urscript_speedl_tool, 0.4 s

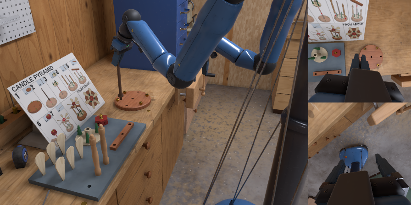R 211 561 1288, 0 100 0, 68 0 74, 94. L -184 433 1170, -39 89 24, 53 1 85, 9. Base. Camera 692, -1 48 88, 100 3 0

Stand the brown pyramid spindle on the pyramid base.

speedl(in_tool([0.000, 0.001, 0.000, 0.00, 0.00, 0.00]), a=5) # right
rq_move(0) # right
speedl(in_tool([0.017, 0.216, 0.043, -0.12, 0.00, 0.22]), a=5) # left
rq_move(255) # left
set_base([0.000, 0.000, 0.000])
